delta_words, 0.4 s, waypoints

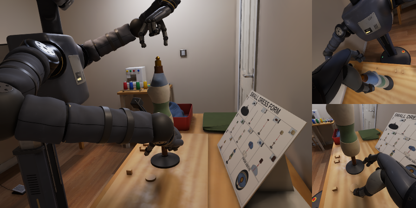R -17 310 645, -39 76 51, 73 -8 68, 79, tips 15 -1 124, 24 94 125, 6 94 125, -10 41 66, -21 39 59. L -3 -23 882, 0 100 0, 92 0 39, 80, tips 15 0 124, 23 -94 125, 6 -95 125, -10 -41 64, -22 -40 57. Base. Camera 1270, -2 25 97, 100 8 0

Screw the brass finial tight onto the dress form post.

R right 1 down 1 away 1 tipaway 0 open 1t500500500i500500500m500500500r500500499l500500500 L left 11 up 11 away 68 ccw 1 open 1t500501500i500499500m500501500r500500502l501500501 B500500500
